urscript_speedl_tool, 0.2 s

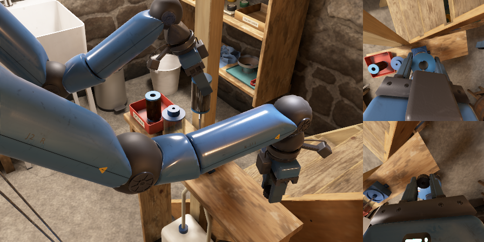R 210 624 518, 0 100 0, 18 0 -98, 32. L 58 495 776, 42 91 8, 19 0 -98, 54. Base. Camera 781, 0 63 78, 100 0 0

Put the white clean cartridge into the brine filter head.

speedl(in_tool([0.000, 0.000, 0.000, 0.00, 0.00, 0.00]), a=5) # right
rq_move(253) # right
speedl(in_tool([-0.020, -0.004, 0.049, 0.00, 0.00, 0.00]), a=5) # left
rq_move(132) # left
set_base([0.000, 0.000, 0.00])
